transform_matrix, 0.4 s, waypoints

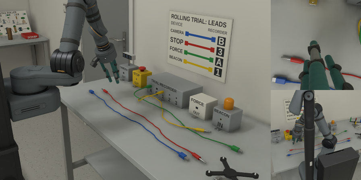R 528 128 90, 37 13 -92, 75 -62 22, 38. Base. Camera -222 -1114 604, 54 76 -37, 82 -58 0
matrix: 0.545 0.752 0.370 0.528 0.772 -0.622 0.126 0.128 0.326 0.217 -0.920 0.090; gripper: 0.038
base: 0.000 0.000 0.000

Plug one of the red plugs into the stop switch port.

matrix: 0.249 0.966 0.068 0.504 0.965 -0.253 0.065 0.179 0.081 0.050 -0.996 0.073
